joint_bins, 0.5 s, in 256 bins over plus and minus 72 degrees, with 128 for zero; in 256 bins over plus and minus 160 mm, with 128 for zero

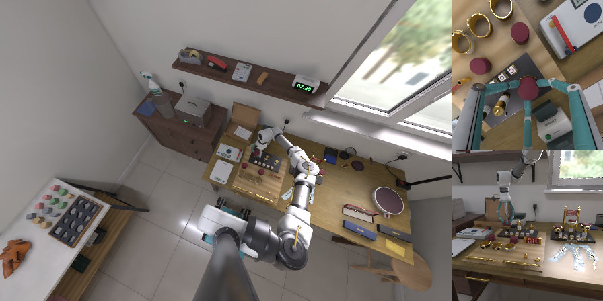R joints 74 13 -103 52 -93 67 -163, 612 -21 97, 0 0 -100, 91 41 0, 43, tips 0 -26 199, 25 14 199, -25 15 199. Torso joints 504. Base. Camera 35 18 1257, 39 17 -91, 38 -92 0

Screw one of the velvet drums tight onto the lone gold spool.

126 127 128 125 128 127 127 41 128 128 128 127 129 128 128 128 128 128 128 128 128
